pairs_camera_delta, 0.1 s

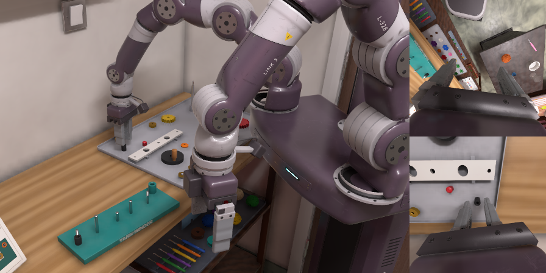R -256 6 1396, -4 88 48, -41 42 -81, 31. L 8 155 773, -5 87 48, 36 47 -81, 94. Base. Camera 743, 5 -87 -48

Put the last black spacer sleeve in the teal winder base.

R: position x=+0 y=-2 z=+9 rotation rx=+0.5 ry=+0.0 rz=+0.0 | L: position x=+0 y=+0 z=+0 | base forward=+0 left=+0 turn_left=+0.0
